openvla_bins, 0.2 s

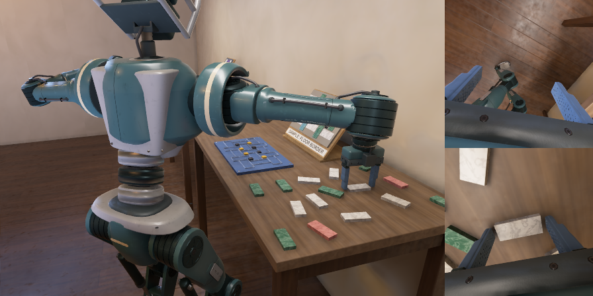R 421 111 976, 3 93 36, 99 -8 13, 80. L -411 -140 1319, 2 93 36, 86 -20 46, 110. Base. Camera 485, -3 -93 -36

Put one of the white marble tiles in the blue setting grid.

128 128 128 128 128 128 94 128 128 128 128 128 128 255 128 128 128
